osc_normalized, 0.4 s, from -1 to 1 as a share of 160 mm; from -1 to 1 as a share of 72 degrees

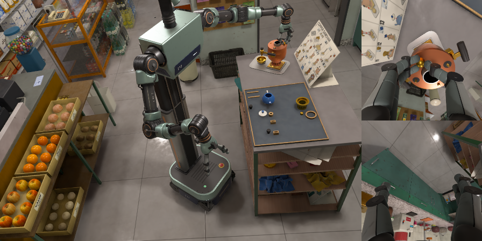R 520 -348 1143, 29 0 -96, 0 100 0, 126, tips 0 -75 146, 12 74 147, -12 74 147. L 328 775 1085, 0 1 -100, -53 -85 0, 8, tips 0 13 145, 12 -12 146, -12 -12 147. Base. Camera 1062 -950 2268, -54 46 -70, 76 62 -19

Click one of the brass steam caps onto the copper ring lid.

[0.000, 0.000, 0.000, 0.000, 0.000, 0.000, -1.00, 0.000, 0.000, 0.000, 0.000, 0.000, 0.000, 0.000, 0.000, 0.000, -0.004, -0.003, -0.054, -0.002, 0.001, -0.001, 1.00, 0.000, 0.000, 0.000, 0.000, 0.000, 0.000, 0.000, 0.000, 0.000, 0.000, 0.000, 0.000]
